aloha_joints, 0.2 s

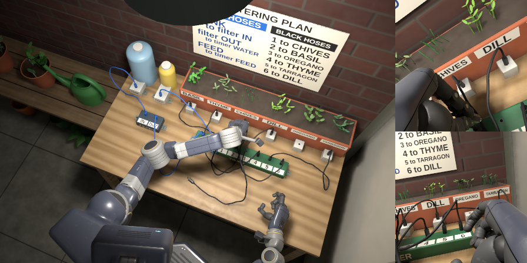R joints 46 3 -35 104 63 -49 -9, 530 -124 962, 39 76 -52, 89 -17 42, 26, tips 16 18 106, 17 75 108, 6 44 74, -10 40 66, -21 39 59. L joints 14 69 -56 70 27 -91 63, 650 106 1003, 1 -11 -99, -91 -41 4, 0, tips 14 -38 125, 24 -47 125, 6 -53 125, -10 -42 60, -21 -41 54. Torso joints 587. Base. Camera 90 -176 2372, 31 29 -91, 66 -75 -2
[0.246, 1.209, -0.971, 1.216, 0.468, -1.589, 1.093, 0.00, 0.014, -0.038, 0.125, 0.024, -0.047, 0.125, 0.006, -0.053, 0.125, -0.010, -0.042, 0.060, -0.021, -0.041, 0.054, 0.805, 0.059, -0.605, 1.814, 1.095, -0.854, -0.157, 0.27, 0.016, 0.018, 0.106, 0.017, 0.075, 0.108, 0.006, 0.044, 0.074, -0.010, 0.040, 0.066, -0.021, 0.039, 0.059, 0.587, 0.000, 0.000, 0.000]

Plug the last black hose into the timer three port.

[0.229, 1.181, -0.983, 1.190, 0.444, -1.551, 1.106, 0.00, 0.015, -0.045, 0.123, 0.023, -0.046, 0.124, 0.007, -0.050, 0.125, -0.010, -0.041, 0.060, -0.021, -0.041, 0.054, 0.806, 0.059, -0.605, 1.814, 1.095, -0.854, -0.157, 0.27, 0.016, 0.018, 0.106, 0.016, 0.075, 0.108, 0.006, 0.044, 0.074, -0.010, 0.040, 0.066, -0.021, 0.039, 0.059, 0.587, 0.000, 0.000, 0.000]
